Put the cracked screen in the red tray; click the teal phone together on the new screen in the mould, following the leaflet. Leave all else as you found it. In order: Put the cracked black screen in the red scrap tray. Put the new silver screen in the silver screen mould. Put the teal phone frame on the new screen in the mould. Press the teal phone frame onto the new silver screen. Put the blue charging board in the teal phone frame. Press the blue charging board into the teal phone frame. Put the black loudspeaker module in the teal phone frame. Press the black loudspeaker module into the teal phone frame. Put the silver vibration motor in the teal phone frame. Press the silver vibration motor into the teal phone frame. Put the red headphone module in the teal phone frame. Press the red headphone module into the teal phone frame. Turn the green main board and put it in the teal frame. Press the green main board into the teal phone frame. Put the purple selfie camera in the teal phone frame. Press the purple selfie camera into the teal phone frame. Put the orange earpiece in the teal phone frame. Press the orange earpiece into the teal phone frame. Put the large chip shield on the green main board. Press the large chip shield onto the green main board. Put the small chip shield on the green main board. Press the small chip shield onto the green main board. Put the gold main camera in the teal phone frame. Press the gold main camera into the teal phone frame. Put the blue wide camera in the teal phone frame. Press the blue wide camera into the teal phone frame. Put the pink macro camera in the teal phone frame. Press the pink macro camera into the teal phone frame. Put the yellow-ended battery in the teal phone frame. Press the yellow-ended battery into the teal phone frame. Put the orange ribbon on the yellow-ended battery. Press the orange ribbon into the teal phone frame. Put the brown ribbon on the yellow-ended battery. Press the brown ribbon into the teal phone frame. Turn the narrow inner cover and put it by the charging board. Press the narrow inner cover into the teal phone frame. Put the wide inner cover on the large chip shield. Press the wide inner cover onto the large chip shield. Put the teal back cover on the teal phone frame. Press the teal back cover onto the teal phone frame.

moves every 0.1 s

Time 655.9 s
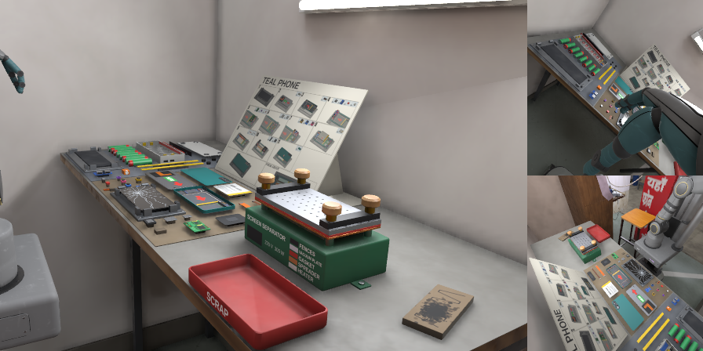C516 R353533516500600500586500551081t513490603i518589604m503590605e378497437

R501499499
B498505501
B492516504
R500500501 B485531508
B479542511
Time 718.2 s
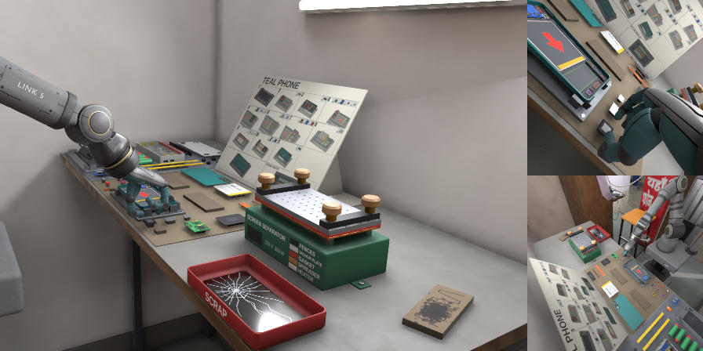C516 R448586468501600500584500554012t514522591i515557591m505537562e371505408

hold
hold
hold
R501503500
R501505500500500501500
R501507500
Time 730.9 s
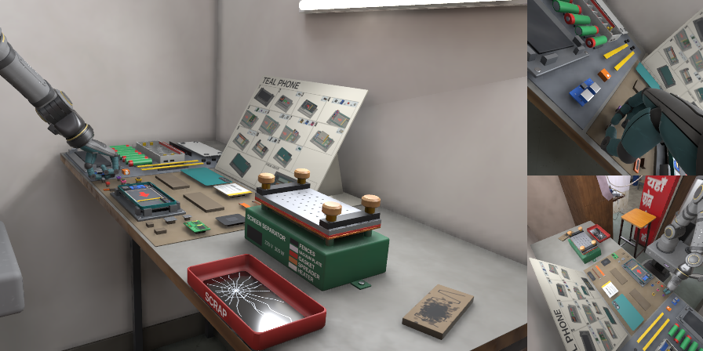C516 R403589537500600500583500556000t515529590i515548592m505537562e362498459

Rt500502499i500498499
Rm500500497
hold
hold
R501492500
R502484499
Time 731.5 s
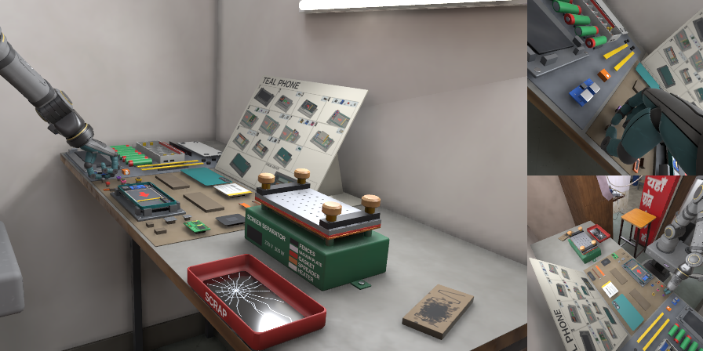C516 R403588537500600500583500556000t515529590i515547592m505537558e362498459

R504477497
R508476494501500499500
R519479487502500497500
R530484480503501495500
R542491472504501493500
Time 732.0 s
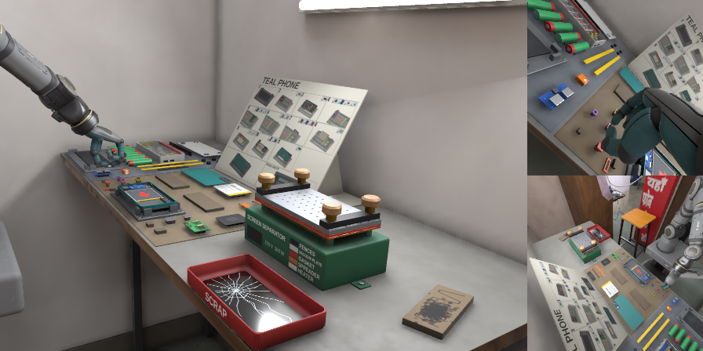C516 R408580534503600502583497555000t515529590i515547592m505537558e365496451

R548496468505501492500
R551499465505500492500
R551501466505500492500
R545503470504500493500
R537506476503500494500
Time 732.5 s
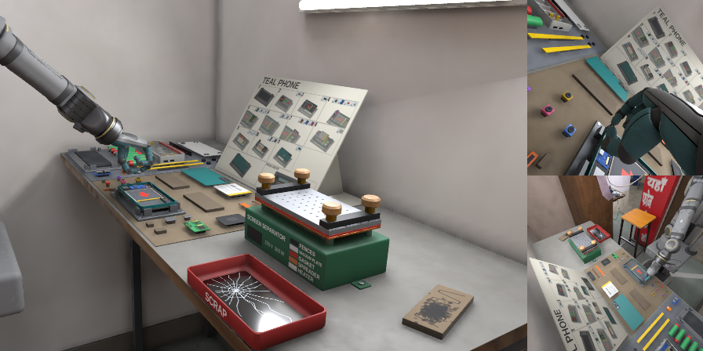C516 R431579520514598510582482554000t515529590i515547592m505537558e368496444

R524510484502500496500
R513513491
R505510496
hold
R501501499
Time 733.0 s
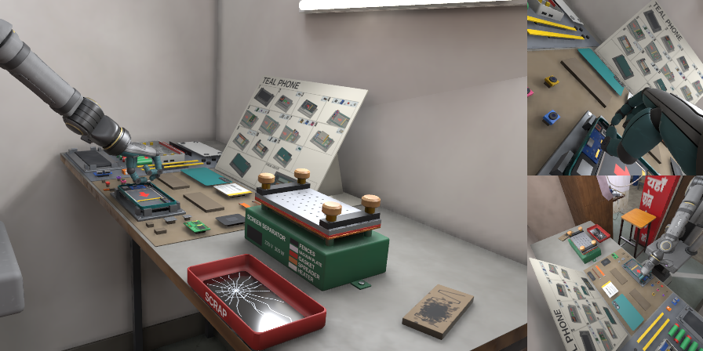C516 R436583517517598511582480554000t515529590i515547592m505537558e368496447

hold
hold
R501502500
R500504499500501499500
R500505499
R499505499
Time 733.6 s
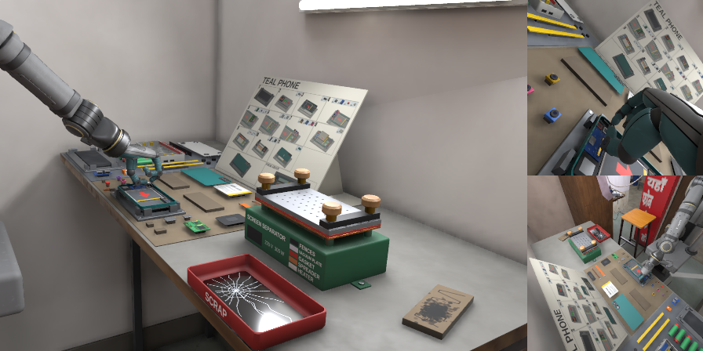C516 R436584517518598511582479553000t515529590i515547592m505537558e368496448

R500503500t500501500i500499500
Rt500499500i500501500
Rt500498500i500502500
Rt500497500i500503500
Ri499503500
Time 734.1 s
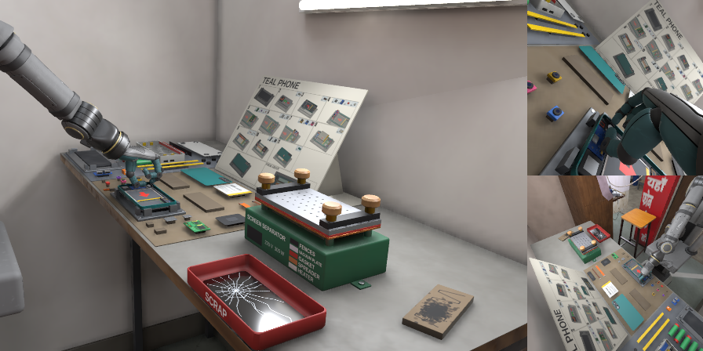C516 R436585517518598511582479553002t515528590i515548592m505537558e368496449

Rt500499500
Ri500501500
Ri500501500
R501496500
R501494499
R504494499498500503500i500501500m500500501
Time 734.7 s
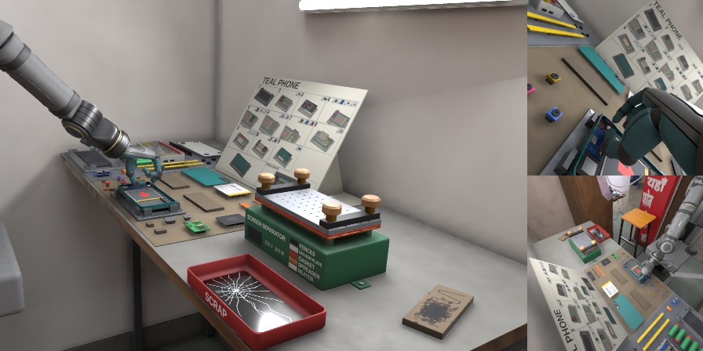C516 R436584517518598511582479553005t514527590i515551592m505537558e368496448

R507497500496501506500m500500502
R510498501495501509500m500500503
R512499502495500510500
R511499503495499510500t500497500i499503500m500500502
R508500503496499508500t500495500i499505500
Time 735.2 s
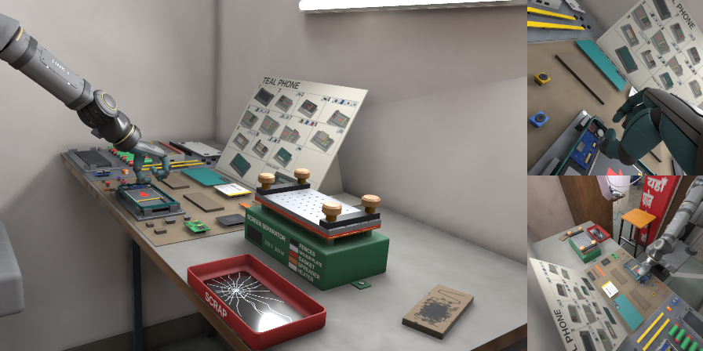C516 R439583517507600504584492553006t514526590i515553592m505537561e369497452

hold
hold
hold
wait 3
R499502502
R497505504500499501500
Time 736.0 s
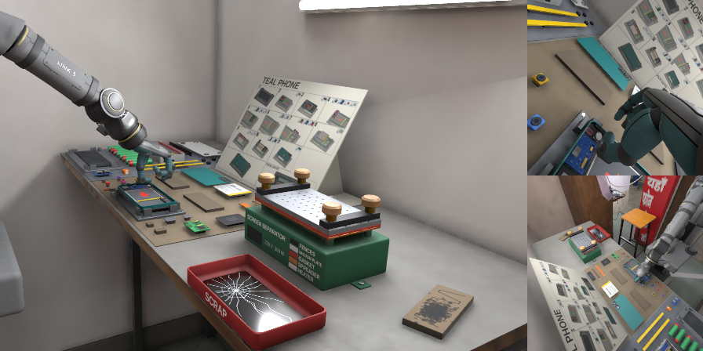C516 R440583518503600502584496554012t514522590i514557592m505537562e370497454

R497509504
R498511502
R499510499500500500500
R499510499t500500501
R500509499
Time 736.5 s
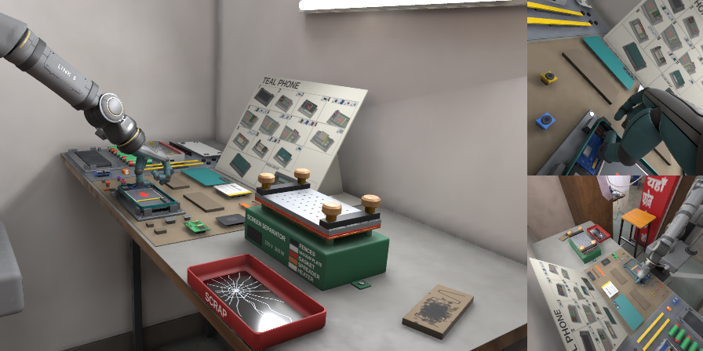C516 R439586519503600502584497555011t514523588i514557592m505537562e370497456

R501509499
R501510499
Rt501497504
R502510500t501497505
Rt501496506
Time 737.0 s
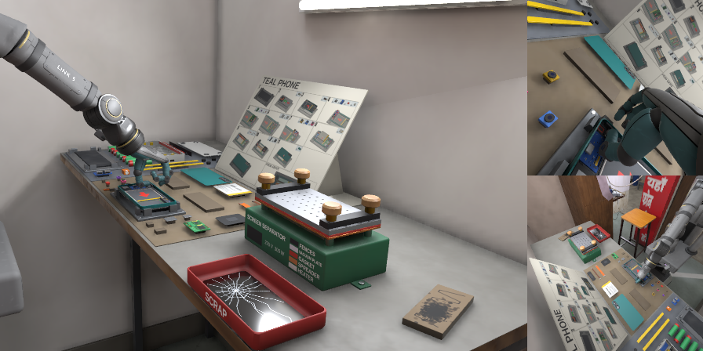C516 R438587519503600502584497555010t514525586i514557592m505537562e370497456

Rt501495507
Rt501494507
Rt501494507
R502509499t501493508
R502503499
R503497499t502492508
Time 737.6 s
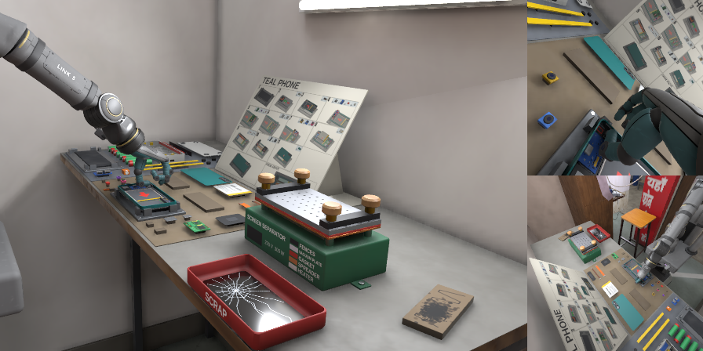C516 R438586519502600502584497555010t514525588i514557592m505537562e370497456

R505493498t502491508
R506492496t501491507
R504494495t501493504
R503496497t500496501
Rt499503497
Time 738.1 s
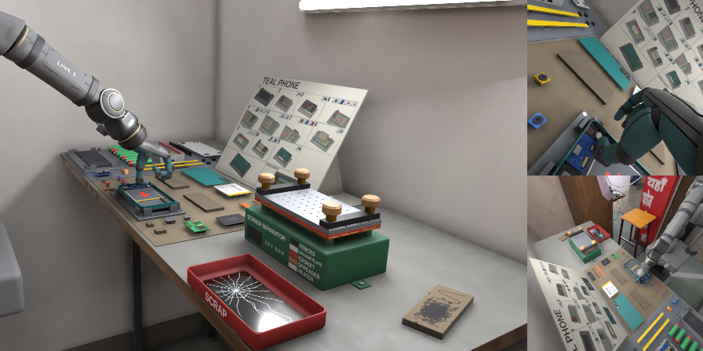C516 R440583518503600502584497555019t516516596i514557592m505537562e370497454

Rt499506495
Rt499506495
R500499500t500506497i501497500
R496494501i501495500
R489488504
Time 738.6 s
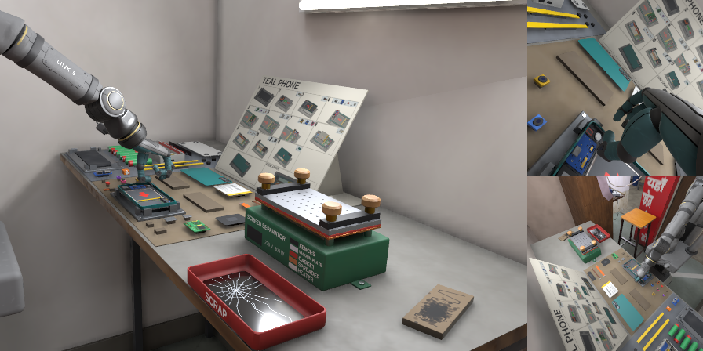C516 R439582518503600502584497555009t515524591i515554592m505537562e370497453

R473488511t500502500
R457492517499500501500t500502500
R444497523499500502500t500499499i500498499
R440500524t500500499i500498499m500500498
R444504522t500499500i499500500m500500501
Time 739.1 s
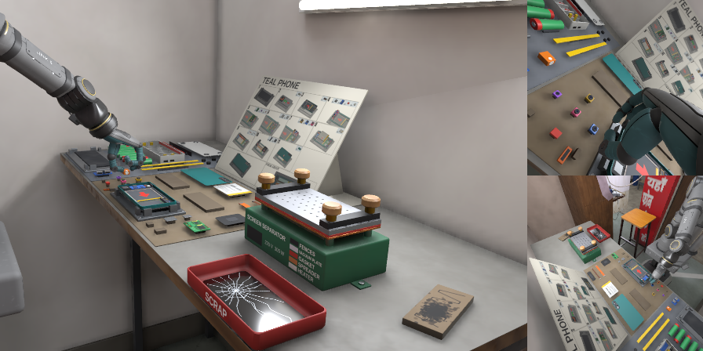C516 R419580525501600501584498555006t515525590i515551591m505537561e367496447

R453509518499501501500t500501500i500499500m500500499
R469514513t500501500i500501500m500500501
R484517507t500502500i500501500
R494514502500500501500
Rt500501500
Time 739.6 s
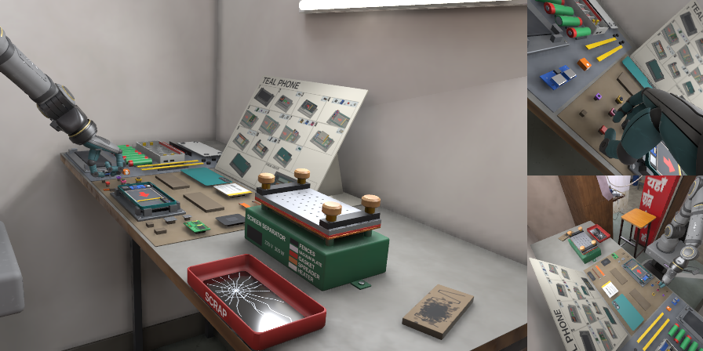C516 R408585529501600500584499554005t515527590i515552591m505536562e365496450

R500502500
hold
hold
R501503500
R501506500500500501500
R502508500
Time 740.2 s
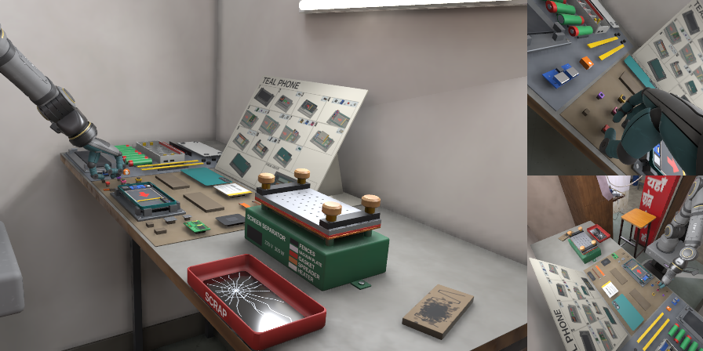C516 R408587529500600500584500554005t515527590i515552591m505537562e365496451

R502508500
hold
R501503499
hold
Rt500502500i500498500
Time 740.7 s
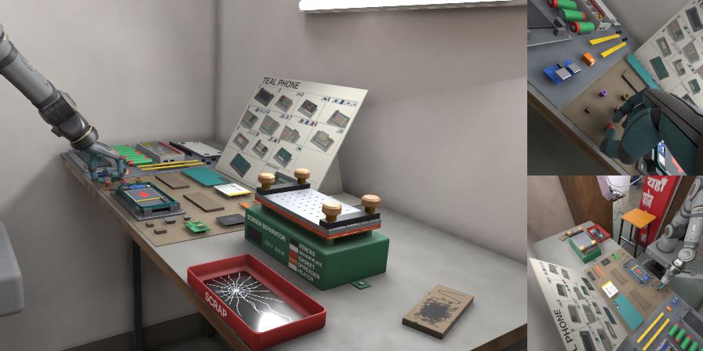C516 R408589529500600500584500554005t515527590i515552591m505537562e365496453

Rt500504500i501496500
Ri501496500
Rt500503500i500496500
Rt500503500i500496500
Rt500503500i500496500
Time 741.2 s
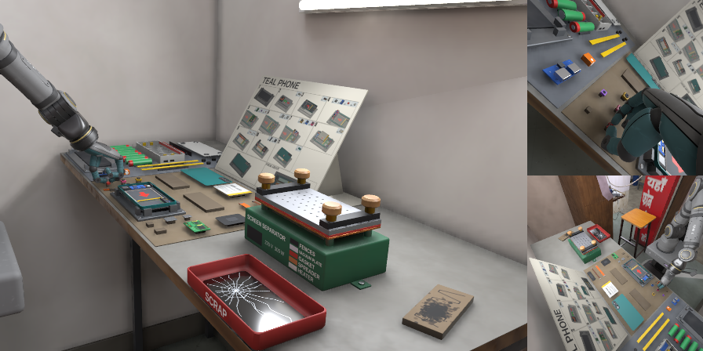C516 R408589529500600500584500554000t515531591i515547592m505537562e365496452

Rt500499499i500499499
Rt500500499i500499499m500500499
Rt500502498i500497498m500500498
Ri500498499m500500497
hold
Rm500500498
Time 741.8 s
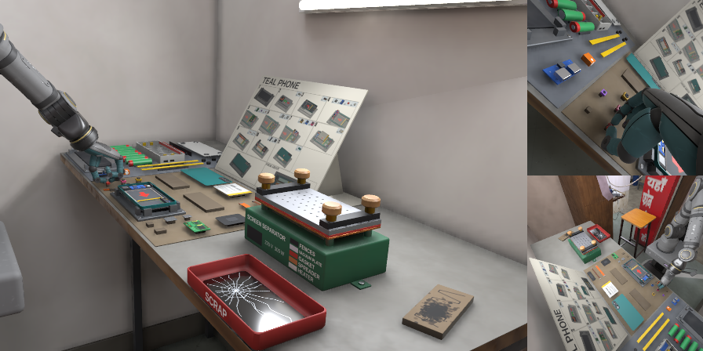C516 R408589529500600500584500554000t515530590i515547591m506537559e365496452

hold
Rt500502499
R500498500
R500492500
R501485500
R504478498
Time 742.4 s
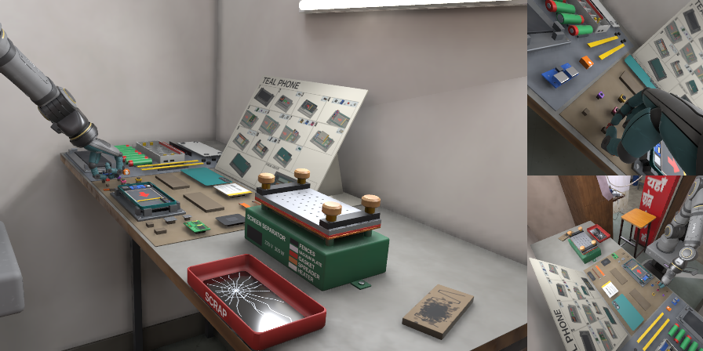C516 R408586529500600500584500554000t515530590i515547591m506537558e365496451

R509476496501500499500
R521479491501500497500
R534485486502500495500
R546491481503500494500
R551497478504500493500
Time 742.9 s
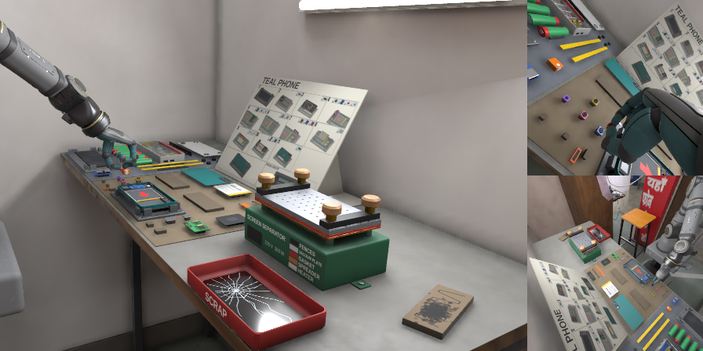C516 R420579525505600503584494554000t515530590i515547591m506537558e366496446

R548502479504499493500
R540506482504499494500
R527510488
R515512493
R506510498
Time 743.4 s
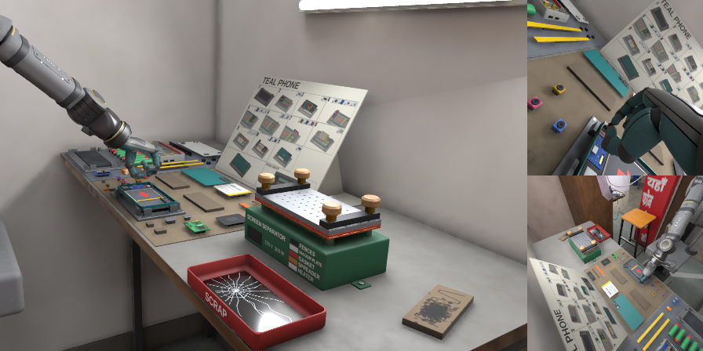C516 R434582520511599508583487555000t515530590i515547591m506537558e368496448

hold
R501501500
hold
hold
R500502499500504500500
R500504499500507499500
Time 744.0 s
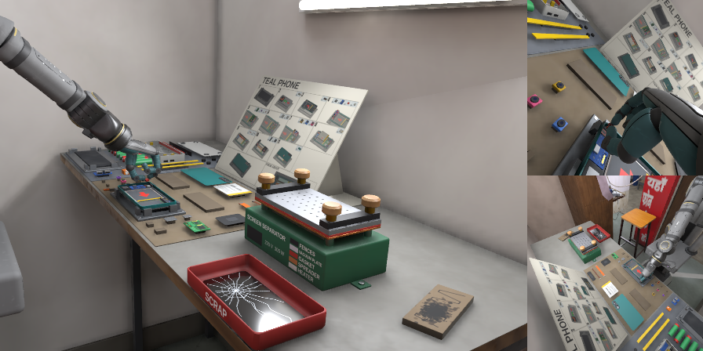C516 R434583520511599507584487553000t515530590i515547591m506537558e368496449

R500506499500507499500
R500505499
Rt500501500i500499500
Rt500499500i500501500
Rt500498500i500502500
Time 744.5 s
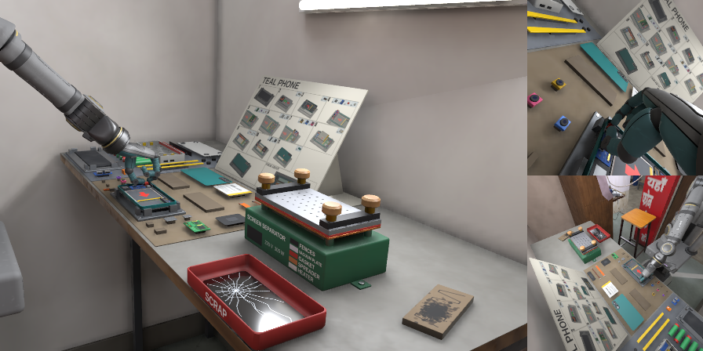C516 R434585519513599507586486549000t515530590i516547592m506537558e368496450

R501500500t500497500i500503500
Ri499504500m500500502
Rm500500503
hold
Ri500501500
R500497500m500500501
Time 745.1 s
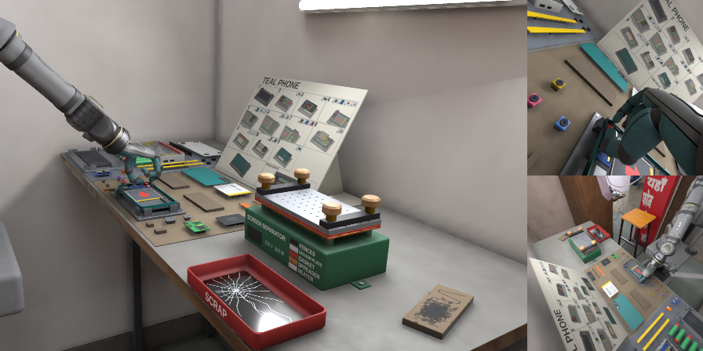C516 R434585519513599507586486549004t515527590i515552592m506537561e368496451

R501494500
R504493500501498500500
R508495499501496499500
R510497499501495499500
R510498500501496499500
